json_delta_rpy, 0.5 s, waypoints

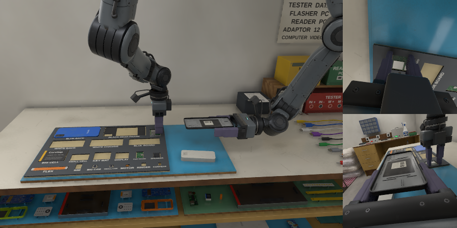R 152 -34 99, 37 93 0, 93 -37 1, 77. L 343 84 30, 1 0 -100, -93 38 -1, 31. Base. Camera -499 472 499, 81 -42 -40, -46 -89 1

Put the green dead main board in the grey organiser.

{"right": {"position": {"x": 0.2, "y": 0.0, "z": 0.2}, "rotation": {"roll": 0.1, "pitch": -0.1, "yaw": 0.0}, "grip": 0.67}, "left": {"position": {"x": -2.1, "y": -0.8, "z": 11.6}, "grip": 0.30}}
